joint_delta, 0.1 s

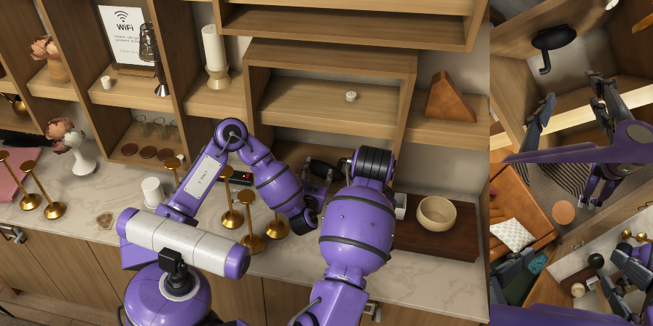R joints 166 69 -118 81 -40 112 -141, 407 -198 1549, 0 0 -100, 0 100 0, 128. L joints 129 50 -123 118 -134 106 -52, 605 224 1291, 71 69 -14, -67 72 15, 65. Torso joints 537. Camera -45 -620 2422, 29 64 -71, 87 -49 -8

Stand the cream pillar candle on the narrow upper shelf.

R503500501501500501503500 L553555503566519522484500
